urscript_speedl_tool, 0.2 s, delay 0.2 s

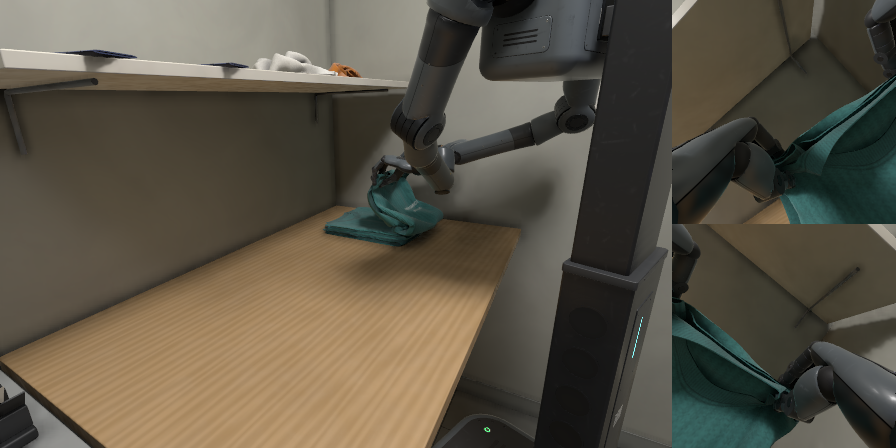R 238 243 1392, -57 75 33, -65 -66 38, 1, tips 15 36 124, 24 53 125, 6 54 127, -12 44 120. L 135 246 1215, -57 76 32, 65 65 -38, 3, tips 16 -34 124, 24 -54 126, 6 -54 126, -13 -48 121. Base. Camera 1251, -1 31 95, 100 3 0

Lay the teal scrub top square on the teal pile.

speedl(in_tool([0.000, 0.002, 0.030, 0.00, 0.00, 0.00]), a=5) # right
rq_move(255) # right
set_thumb([0.000, 0.000, 0.000]) # right
set_index([0.000, 0.000, 0.000]) # right
set_middle([0.000, 0.000, 0.000]) # right
set_ring([0.000, 0.000, 0.000]) # right
speedl(in_tool([-0.001, -0.007, 0.027, 0.03, -0.01, 0.01]), a=5) # left
rq_move(255) # left
set_thumb([0.000, 0.000, 0.000]) # left
set_index([0.000, 0.000, 0.000]) # left
set_middle([0.000, 0.000, 0.000]) # left
set_ring([0.000, 0.000, 0.000]) # left
set_base([0.000, 0.000, 0.00])
